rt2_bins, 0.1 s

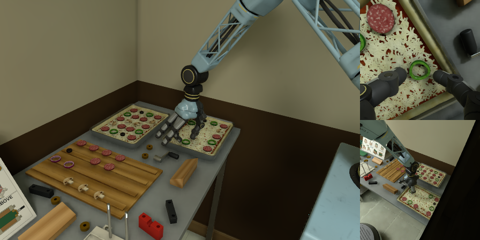R 709 -239 934, 2 3 -100, 40 91 3, 41, tips 0 -33 176, 30 121 160, 0 31 178, -30 122 160. Camera 175 573 1515, 51 -72 -46, -79 -61 8

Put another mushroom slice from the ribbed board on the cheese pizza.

0 131 138 135 128 128 131 181 128 128 128 128 129 127 128 128 128 128 128 128
